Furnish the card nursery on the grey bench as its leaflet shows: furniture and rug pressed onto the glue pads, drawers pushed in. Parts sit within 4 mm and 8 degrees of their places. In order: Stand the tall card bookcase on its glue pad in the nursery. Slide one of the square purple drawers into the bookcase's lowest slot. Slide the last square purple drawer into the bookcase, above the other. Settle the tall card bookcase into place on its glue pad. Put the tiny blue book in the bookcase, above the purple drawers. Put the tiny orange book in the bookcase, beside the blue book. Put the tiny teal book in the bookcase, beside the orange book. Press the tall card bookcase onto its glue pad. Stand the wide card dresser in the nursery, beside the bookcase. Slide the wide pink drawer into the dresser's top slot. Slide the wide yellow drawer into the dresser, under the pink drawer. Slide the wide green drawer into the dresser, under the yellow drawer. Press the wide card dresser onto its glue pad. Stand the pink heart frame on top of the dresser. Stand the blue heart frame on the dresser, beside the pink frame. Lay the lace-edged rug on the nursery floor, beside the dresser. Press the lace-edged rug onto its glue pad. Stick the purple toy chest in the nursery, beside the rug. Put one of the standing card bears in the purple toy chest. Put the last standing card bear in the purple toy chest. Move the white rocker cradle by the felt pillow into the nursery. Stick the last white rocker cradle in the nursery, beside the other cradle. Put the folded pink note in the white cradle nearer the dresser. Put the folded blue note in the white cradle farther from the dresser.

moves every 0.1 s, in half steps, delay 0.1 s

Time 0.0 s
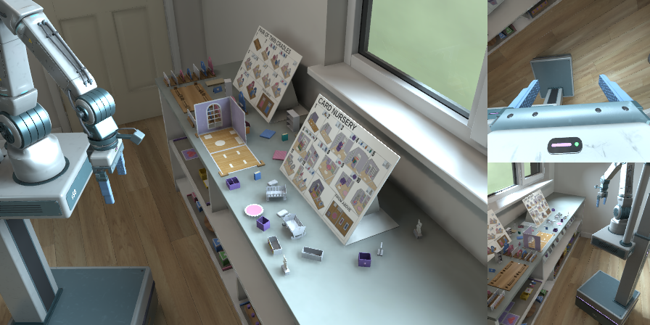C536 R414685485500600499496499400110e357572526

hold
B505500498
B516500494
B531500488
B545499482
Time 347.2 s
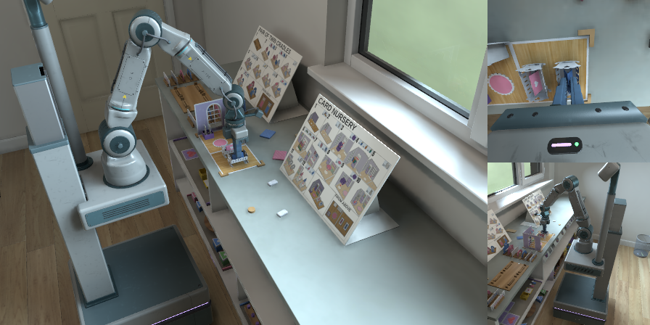C536 R488741600501600500538500408006e424621598

hold
R500500500500500500506
hold
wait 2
R500492500
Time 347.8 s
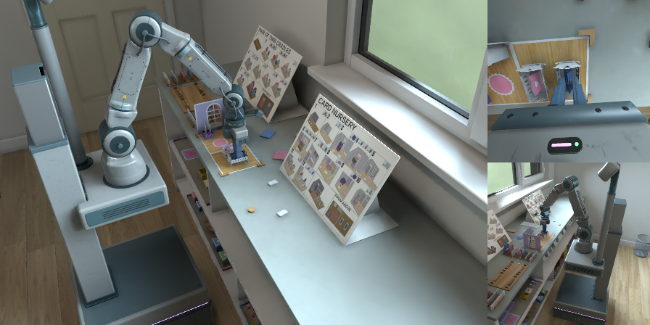C536 R487741600501600500538500408012e424621598

R500478500
R500468500
R500464500
R500472500
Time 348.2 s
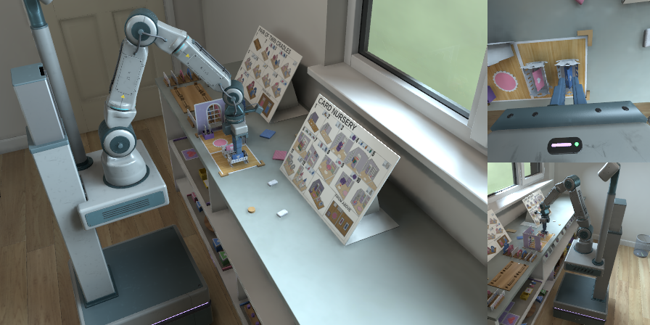C536 R488734600501600500538500408012e420619597

hold
R500498500
hold
hold
R502482505
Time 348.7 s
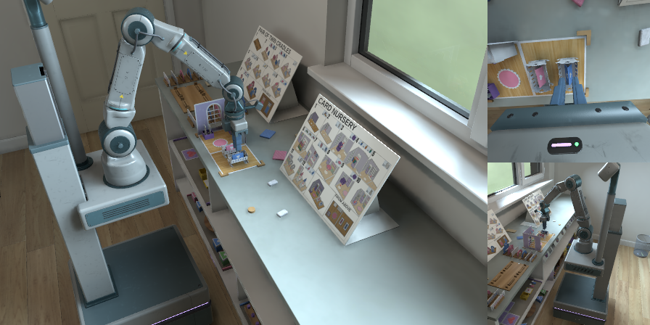C536 R487734600501600500538500408012e419619596

R504462511499500502540
R502444514499500502540
R503438517500500500540
R503442517500500500533
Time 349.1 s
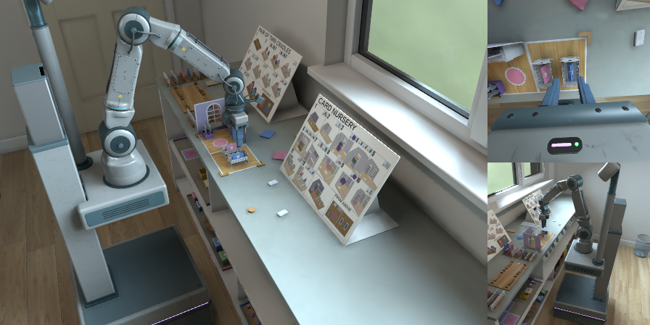C536 R488725602500600500538500408057e414617595

R504448515
R505444516
R505438518
R504446515
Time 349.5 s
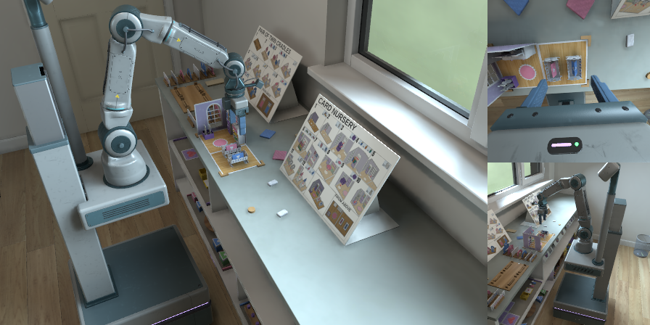C536 R489710606501600500538500408081e409615594

R504460511
R502480505
hold
R500500500
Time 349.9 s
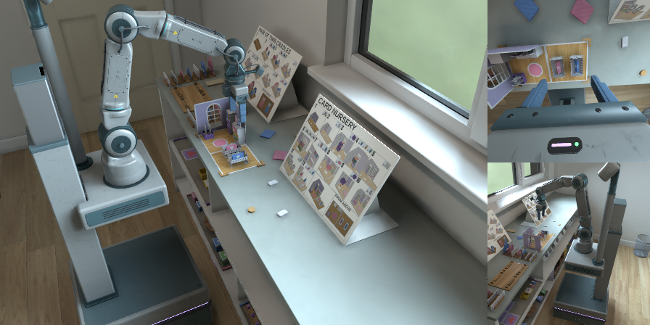C536 R489705608500600500538500408081e408615594

hold
hold
hold
hold
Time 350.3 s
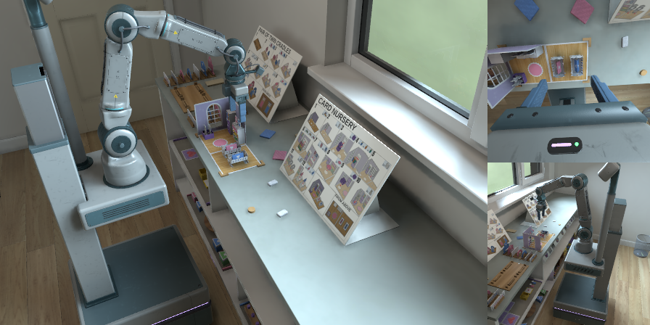C536 R489705608500600500538500408081e408615594

hold
hold
hold
hold
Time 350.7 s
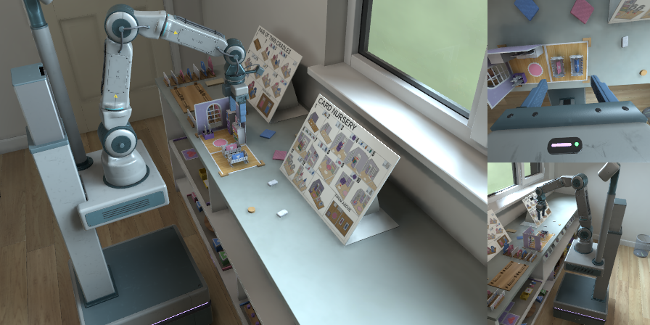C536 R489705608500600500538500408081e408615594

done
